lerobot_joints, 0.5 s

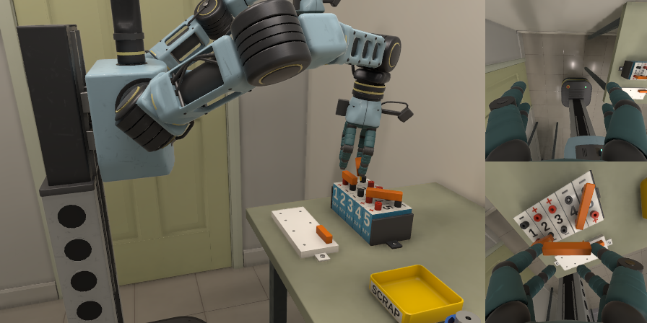R joints -47 135 48 93 -54 86 -29, 474 -254 149, -13 5 -99, -46 -89 1, 65, tips 19 -39 131, 19 42 131, -19 24 130, -19 -24 130. L joints 130 4 -118 27 -50 115 -68, 550 151 360, 0 0 -100, 0 -100 0, 112, tips 19 66 131, 19 -66 131, -19 -66 131, -19 66 131. Torso joints 583. Base. Camera 55 -945 434, 24 91 -34, 96 -26 -2
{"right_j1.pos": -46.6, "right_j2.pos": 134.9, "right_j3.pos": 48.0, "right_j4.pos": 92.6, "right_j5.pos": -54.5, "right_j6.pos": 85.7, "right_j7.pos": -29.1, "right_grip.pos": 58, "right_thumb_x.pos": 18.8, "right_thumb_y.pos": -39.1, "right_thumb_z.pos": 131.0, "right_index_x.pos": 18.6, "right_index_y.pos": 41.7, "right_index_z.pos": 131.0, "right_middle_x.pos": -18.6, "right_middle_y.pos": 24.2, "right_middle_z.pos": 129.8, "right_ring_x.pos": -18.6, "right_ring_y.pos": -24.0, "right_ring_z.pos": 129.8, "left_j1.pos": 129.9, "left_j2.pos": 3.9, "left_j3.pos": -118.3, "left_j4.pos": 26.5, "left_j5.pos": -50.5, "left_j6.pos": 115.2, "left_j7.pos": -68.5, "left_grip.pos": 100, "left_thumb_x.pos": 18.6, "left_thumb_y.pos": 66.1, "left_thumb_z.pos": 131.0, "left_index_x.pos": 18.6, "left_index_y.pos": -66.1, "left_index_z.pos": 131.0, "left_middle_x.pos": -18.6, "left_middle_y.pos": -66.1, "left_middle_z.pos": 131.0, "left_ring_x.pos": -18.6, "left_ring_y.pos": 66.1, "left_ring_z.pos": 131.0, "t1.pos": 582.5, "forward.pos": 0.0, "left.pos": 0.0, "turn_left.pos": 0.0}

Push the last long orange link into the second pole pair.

{"right_j1.pos": -53.0, "right_j2.pos": 141.7, "right_j3.pos": 47.4, "right_j4.pos": 79.3, "right_j5.pos": -45.0, "right_j6.pos": 84.2, "right_j7.pos": -15.1, "right_grip.pos": 44, "right_thumb_x.pos": 18.8, "right_thumb_y.pos": -20.5, "right_thumb_z.pos": 128.0, "right_index_x.pos": 18.6, "right_index_y.pos": 12.5, "right_index_z.pos": 125.6, "right_middle_x.pos": -18.6, "right_middle_y.pos": 12.3, "right_middle_z.pos": 126.0, "right_ring_x.pos": -18.6, "right_ring_y.pos": -12.1, "right_ring_z.pos": 125.9, "left_j1.pos": 129.9, "left_j2.pos": 3.9, "left_j3.pos": -118.3, "left_j4.pos": 26.6, "left_j5.pos": -50.4, "left_j6.pos": 115.2, "left_j7.pos": -68.5, "left_grip.pos": 100, "left_thumb_x.pos": 18.6, "left_thumb_y.pos": 66.1, "left_thumb_z.pos": 131.0, "left_index_x.pos": 18.6, "left_index_y.pos": -66.1, "left_index_z.pos": 131.0, "left_middle_x.pos": -18.6, "left_middle_y.pos": -66.1, "left_middle_z.pos": 131.0, "left_ring_x.pos": -18.6, "left_ring_y.pos": 66.1, "left_ring_z.pos": 131.0, "t1.pos": 582.5, "forward.pos": 0.0, "left.pos": 0.1, "turn_left.pos": 0.0}
